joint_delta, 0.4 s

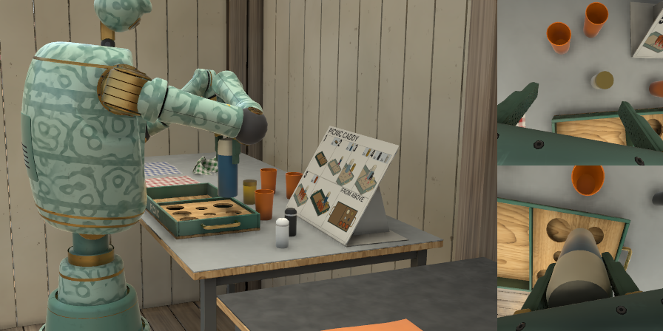R joints 78 10 -72 102 125 -136 116, 405 7 196, 0 0 -100, 38 -92 0, 59. L joints 42 37 -16 114 97 -135 67, 520 286 211, 41 -11 -91, -25 -97 0, 110. Torso joints 340. Base. Camera -281 -1869 556, 37 91 -19, 93 -37 0

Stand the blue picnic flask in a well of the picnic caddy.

R461412512409440487456490 L500500500500501500500500 B500500500
